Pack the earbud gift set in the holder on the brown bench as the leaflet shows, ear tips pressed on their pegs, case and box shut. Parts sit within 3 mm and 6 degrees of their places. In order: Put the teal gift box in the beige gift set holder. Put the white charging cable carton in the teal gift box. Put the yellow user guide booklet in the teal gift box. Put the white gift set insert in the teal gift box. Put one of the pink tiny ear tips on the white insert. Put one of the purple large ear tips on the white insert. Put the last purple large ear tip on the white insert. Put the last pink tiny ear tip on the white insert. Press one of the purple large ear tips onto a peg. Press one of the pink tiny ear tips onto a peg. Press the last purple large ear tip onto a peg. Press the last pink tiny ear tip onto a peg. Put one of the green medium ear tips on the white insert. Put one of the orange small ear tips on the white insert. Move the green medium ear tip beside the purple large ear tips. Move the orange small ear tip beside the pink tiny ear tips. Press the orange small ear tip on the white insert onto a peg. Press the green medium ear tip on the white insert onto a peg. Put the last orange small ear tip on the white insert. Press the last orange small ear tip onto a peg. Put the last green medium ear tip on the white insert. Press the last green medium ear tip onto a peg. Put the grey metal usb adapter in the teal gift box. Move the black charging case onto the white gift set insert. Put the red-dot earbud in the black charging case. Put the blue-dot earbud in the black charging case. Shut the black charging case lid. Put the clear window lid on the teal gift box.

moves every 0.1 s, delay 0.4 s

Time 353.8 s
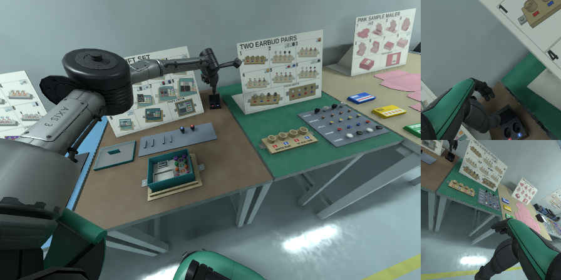C547 R618548234500600500517500599096t515488623i521606624m504606625r487607622l472604602e585522136 L498582415499597524508524403040t515481624i524426625m506425625r490460566l479461559e448528313

hold
L500506501
L500513501
L501518501
L501517500
L500516500
L500513500
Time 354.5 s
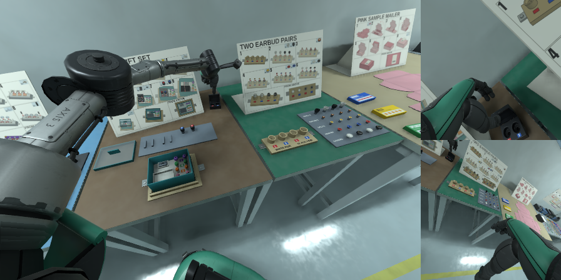C547 R618548234500600500517500599096t515488623i521606624m504606625r487607622l472604602e586522136 L498584415498597524508525403040t515481624i524426625m506425625r490460566l479461559e448528313

L500508500
hold
hold
hold
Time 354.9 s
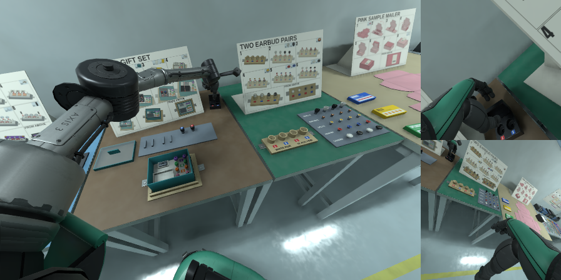C547 R618548234500600500516500599096t515488623i521606624m504606625r487607622l472604602e585522136 L498590415498597524508525403040t515481624i524426625m506425625r490460566l479461559e449532313

hold
hold
L500499500
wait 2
Lt500495500i500505500m500505500
hold
Lt500495500i500505500m500505500
Lt500496500i500505500m500505500
Lt500496500i500504500m500505500
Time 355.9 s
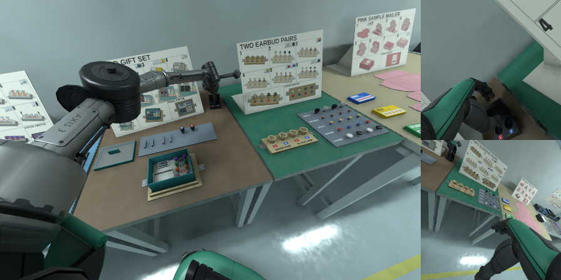C547 R618548234500600500517500599096t515488623i521606624m504606625r487607622l472604602e585522136 L498592415498597525508525403040t515480624i524426625m506425625r490460566l479461559e450533313

Lt500496500i500505500m500505500
Lt500495500i500505500m500505500
Lt500495500i500505500m500505500
Lt500496500i500505500m500505500
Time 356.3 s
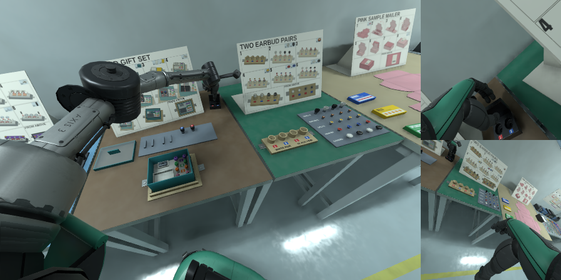C547 R618548234500600500516500599096t515488623i521606624m504606625r487607622l472604602e586522136 L498592415498597525508525403028t515475624i524432625m506432625r490460566l479461559e450533313

Lt500495500i500505500m500505500
Lt500495500i500505500m500505500
Lt500495500i500505500m500505500
Lt500495500i500505500m500505500
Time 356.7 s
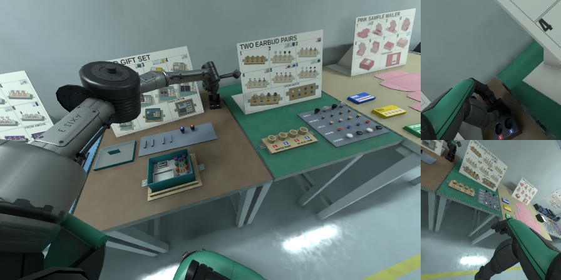C547 R618548234500600500516500599096t515488623i521606624m504606625r487607622l472604602e586522136 L498592415498597525508525403016t515469625i524438625m506438625r490460566l479461559e450533313

Lt500495500i500505500m500505500
Lt500498499i500501499m500501499
Lt500493497i499503498m500502498r500500499l500500499
Lt501489496i498504498m500504497r500500497l500500497
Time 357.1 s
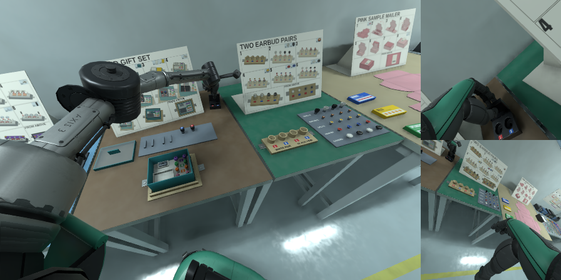C547 R618548234500600500516500599096t515488623i521606624m504606625r487607622l472604602e586522136 L498592415498597525508525403004t515463625i524444626m506444625r490460566l479461559e450533313

Lt501488496i498505498m500505497l501500497
Lt501490496i499506498r500500497
L500496499t501490497m499505498r500500497l501499498
L501490499l500500498e500492500
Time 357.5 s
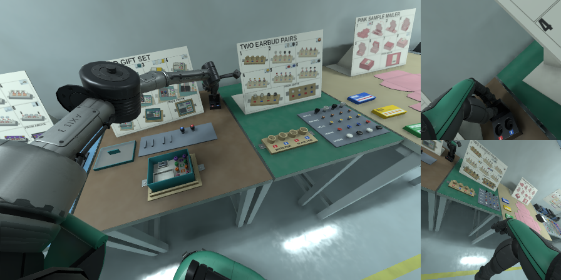C547 R618548234500600500516500599096t515488623i521606624m504606625r487607622l472604602e586522136 L498592415498597525508525403001t515462624i524446625m506446625r490460566l479461559e450533313

L501481498r500500497l500500498e498487500
L503473495l500500498
L503466490r500499497l500499498
L506462482499501500500
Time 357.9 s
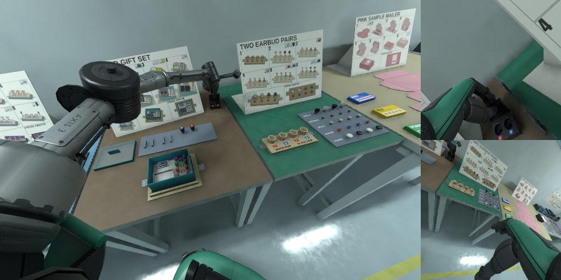C547 R618548234500600500516500599096t515488623i521606624m504606625r487607622l472604602e586522136 L498591415498597525508525403000t515460624i524447625m506446625r490460562l479460556e449533313

L508467470499502500500
L511480457500503500500r500499499l500499498e474477494
L512492448500504501500e473479492
L512498444499504501500
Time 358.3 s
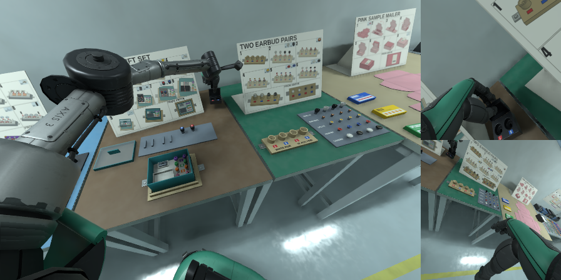C547 R618548234500600500516500599096t515488623i521606624m504606625r487607622l472604602e585522136 L499582413499597525508525403000t515460624i524447625m506446625r490460559l479460553e447527313

L512500444498504500500r499499499
L512500444499503500500
Re500500500 L512500444499503500500e488491494
L512500443499504500500e492491495
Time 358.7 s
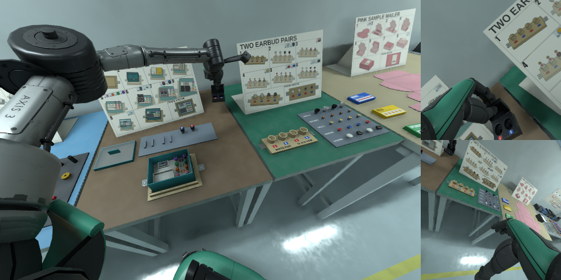C547 R618548234500600500516500599096t515488623i521606624m504606625r487607622l472604602e586522136 L504572395499597525503525403000t515460624i524447625m506446625r490459557l478459551e435516310

L512500443499504500500e494493496
L513500444499504500500e497493497
L513500445499504501500e501492498
L512500444499504501500e506492499
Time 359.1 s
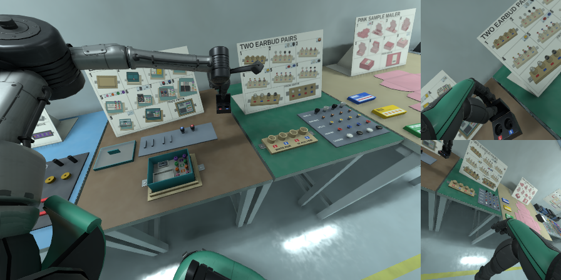C547 R618548234500600500516500599096t515488623i521606624m504606625r487607622l472604602e586522136 L509572372501597525499525403000t515460624i524447625m506446625r490458556l478458551e429513307

L511501447499503500500e509494500
L511500453499503500500
L509501463
L506500475499502501500
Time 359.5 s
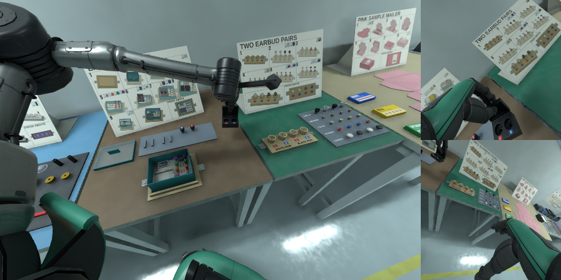C547 R618548234500600500516500599096t515488623i521606624m504606625r487607622l472604602e586522136 L513572352502597525494525403000t515460624i524447625m506446625r490458556l478458551e428511307

L503500485499501500500
hold
hold
L500500500
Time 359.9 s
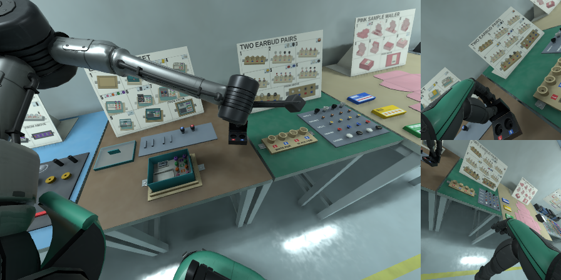C547 R618548234500600500516500599096t515488623i521606624m504606625r487607622l472604602e586522136 L518573333503597525490525404000t515460624i524447625m506446625r490458556l478458551e432509307

hold
hold
hold
B497502508
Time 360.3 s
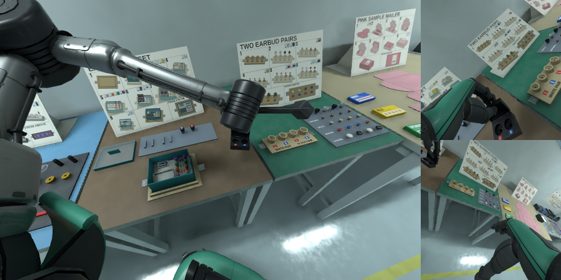C547 R618548234500600500517500599096t515488623i521606624m504606625r487607622l472604602e585522136 L518573329503597524489524404000t515460624i524447625m506446625r490458556l478458551e433509307

B491505523
B483508541
B477510555
B473512565
B471513571
B471514573
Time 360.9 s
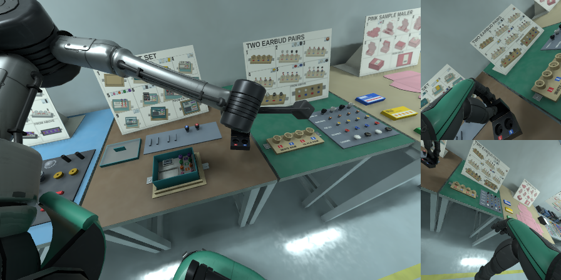C547 R618548234499600500517500599096t515488623i521606624m504606625r487607622l472604602e585522136 L518573329503597524489524404000t515460624i524447625m506446625r490458556l478458551e432509306

B473513569
B476511560
B480509548
B487507532
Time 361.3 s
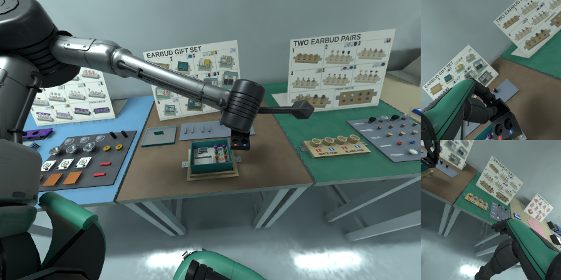C547 R618548234500600500516500599096t515488623i521606624m504606625r487607622l472604602e585522135 L518573329503597524489524404000t515460624i524447625m506446625r490458556l478458551e437509310

B494503515
hold
hold
hold
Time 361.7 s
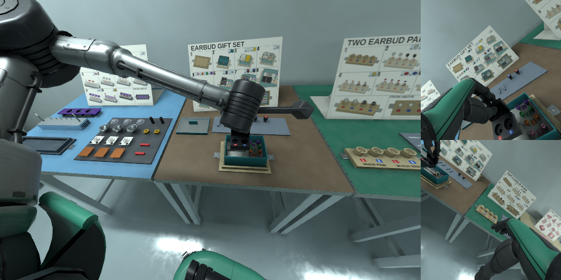C547 R618548234500600500516500599096t515488623i521606624m504606625r487607622l472604602e586522136 L519573329504597524489524404000t515460624i524447625m506446625r490458556l478458551e435509309

hold
hold
hold
hold
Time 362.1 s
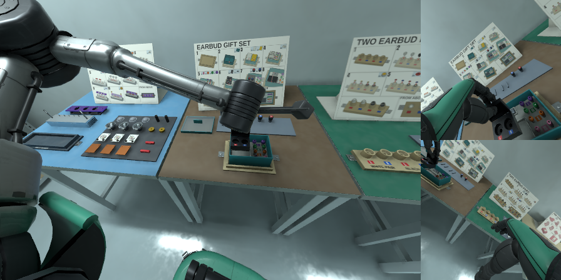C547 R618548234500600500517500599096t515488623i521606624m504606625r487607622l472604602e585522136 L518573329503597524489524404000t515460624i524447625m506446625r490458556l478458551e433509307

L504501499
L506502498500501500500
L506504498
L503506499500501500500
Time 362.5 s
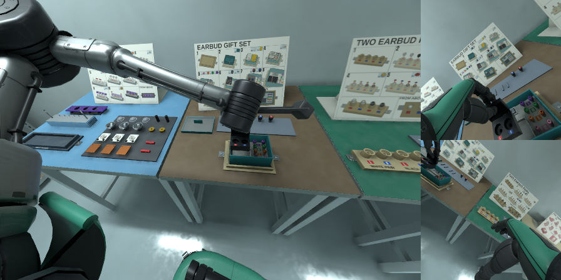C547 R618548234500600500516500599096t515488623i521606624m504606625r487607622l472604602e585522136 L518573329503597524489524404000t515460624i524447625m506446625r490458556l478458551e433509307

hold
L500502500
hold
hold
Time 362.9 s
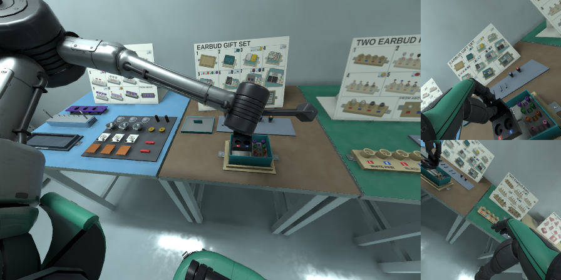C547 R618548234500600500517500599096t515488623i521606624m504606625r487607622l472604602e585522136 L521574329503597524488524404000t515460624i524447625m506446625r490458556l478458551e435509308

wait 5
L499500499t502491497i498507498m500506497r500499499
hold
hold
hold
L500500500502500499500
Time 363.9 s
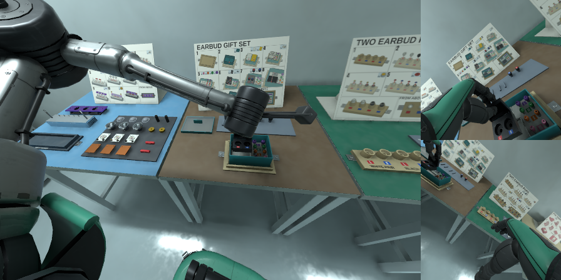C547 R618548234500600500517500599096t515488623i521606624m504606625r487607622l472604602e586522136 L521575329503597524488524404000t515460624i524447625m506446625r490458556l478458551e435510308

L499501500504501497500
L498506499507501495500
L498510498507501494500
L498515498506501495500
L498517498504501496500e503508503
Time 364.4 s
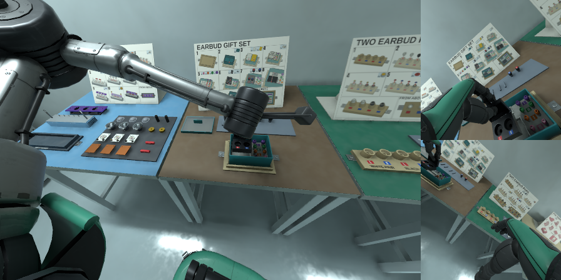C547 R618548234500600500516500599096t515488623i521606624m504606625r487607622l472604602e585522136 L520575329504597526488526404000t515461624i524447626m506447625r490457556l478458551e435510308

L499515498
L499510498501500499500
L499504499
L498502499
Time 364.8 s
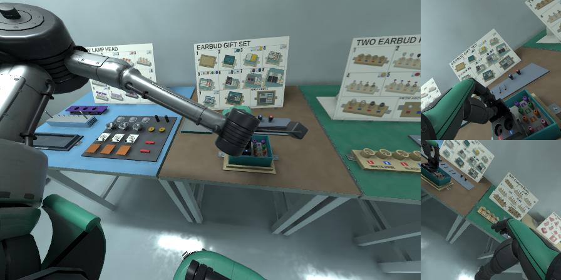C547 R618548234500600500516500599096t515488623i521606624m504606625r487607622l472604602e586522136 L520580329512593534489535407000t515461624i524447626m506447625r490457556l478458551e435514309

L498500498
L498500498
hold
L499500500
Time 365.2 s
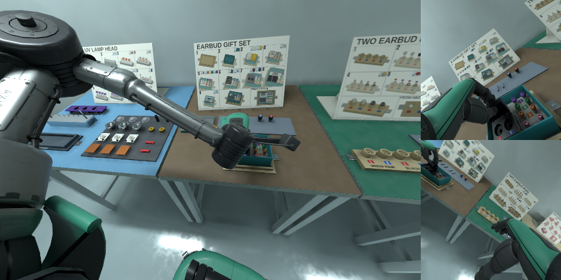C547 R618548234500600500516500599096t515488623i521606624m504606625r487607622l472604602e585522136 L520583328513593536489537408000t515461624i524447626m506447625r490457556l478458551e435515309

L500501501498500501500
L501502502497500503500
L503502502496500504500
L503503502496500504500
